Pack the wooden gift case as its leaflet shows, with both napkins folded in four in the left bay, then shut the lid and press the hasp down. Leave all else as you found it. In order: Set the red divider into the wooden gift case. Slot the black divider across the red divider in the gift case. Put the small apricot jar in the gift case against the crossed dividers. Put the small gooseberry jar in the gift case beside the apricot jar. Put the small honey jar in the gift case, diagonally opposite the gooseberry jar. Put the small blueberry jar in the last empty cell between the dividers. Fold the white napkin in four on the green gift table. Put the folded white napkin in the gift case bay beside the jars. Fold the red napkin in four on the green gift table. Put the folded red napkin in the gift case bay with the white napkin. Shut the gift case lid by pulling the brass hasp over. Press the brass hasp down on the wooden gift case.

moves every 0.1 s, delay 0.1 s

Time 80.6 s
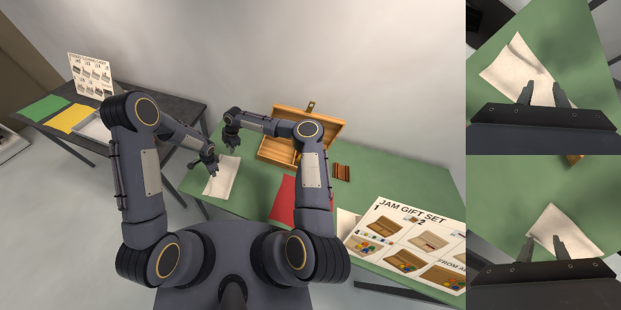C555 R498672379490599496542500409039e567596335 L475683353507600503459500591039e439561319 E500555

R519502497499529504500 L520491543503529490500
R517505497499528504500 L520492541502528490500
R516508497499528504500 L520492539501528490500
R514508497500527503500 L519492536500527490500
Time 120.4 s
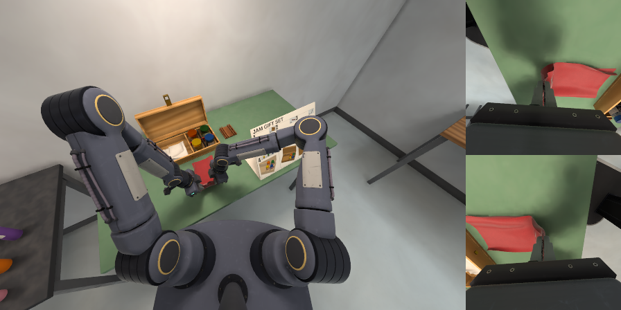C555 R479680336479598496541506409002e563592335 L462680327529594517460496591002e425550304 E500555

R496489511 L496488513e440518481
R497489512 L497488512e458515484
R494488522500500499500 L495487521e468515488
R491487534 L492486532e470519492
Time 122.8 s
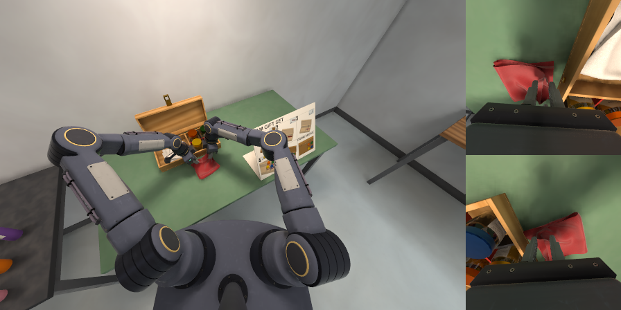C555 R467685378480598494527500404039e541609337 L449686369525595519439500580036e401577310 E500555

R522485489500520499500 L502490495498467503500
R524485489500521499500e530481499 L502490495498467502500
R527486487500520499500 L503492494497467502500
R529486485500520500500 L503493493496467502500
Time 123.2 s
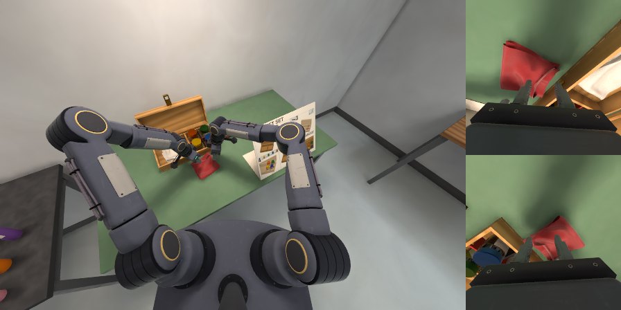C555 R477679373481598501498501400045e554599337 L449682368512596525410500543048e416564312 E500555

R532486484499520499500 L504493492496467501500
R534486483499521499500 L504493492497466501500
R535486482499520499500 L505495491496467501500
R536486481500520499500e530475486 L506495490496467500500
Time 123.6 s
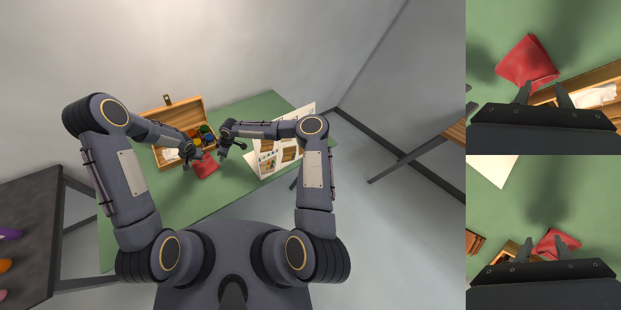C555 R491674367483598506469500405045e567587333 L451680365499598522400500497048e432557313 E500555

R537487481499520499500 L505496489497468499500
R539487480499520499500 L506496489497467499500
R541487480499520499500 L506496489496467499500e516497501
R542486479499520499500 L507496489496467498500
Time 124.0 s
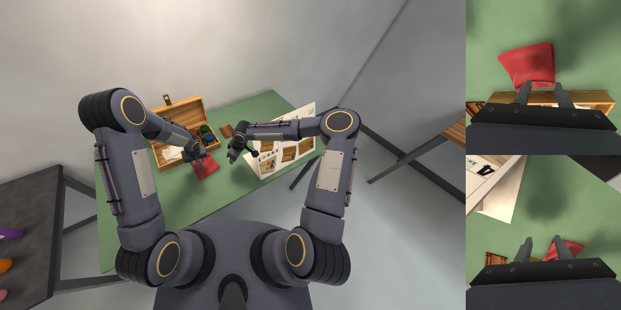C555 R506668359486599510443500418045e579576325 L453678361492599515412500452048e441554313 E500555

R542486478499521499500 L507497488497467498500
R542487478499521499500e526476471 L508497488498467498500
R542488478499520500500 L508497489498467497500
R543487478499520499500 L508497489498467497500
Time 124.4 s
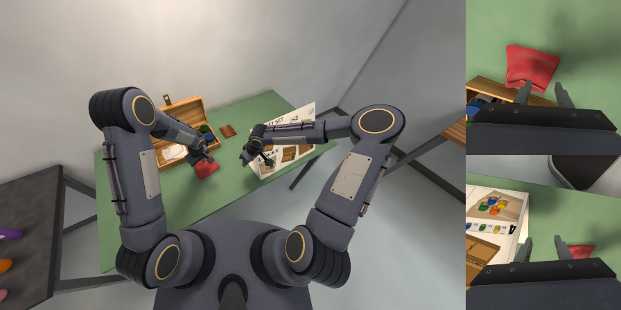C555 R524663351490599512421500438045e590565313 L456677356490599506445500417048e446553313 E500555

R542487478499520499500 L507497489498468497500
R541487478499520499500 L508496489499468497500
R541487478499520500500 L507496489499467496500
R540487478499520500500e512479460 L508496489500467496500
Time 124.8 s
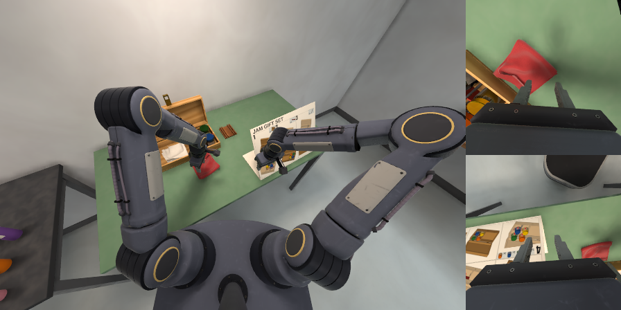C555 R542658342495599513407500464045e596554296 L460676352493600500489500401048e450551311 E500555

R537487480499519499500 L507497490500469496500
R535488482499518499500 L507496492501471497500e503496496
R523492487499513500500 L504497495501480498500e501498497
R509496494 L502498497500491499500
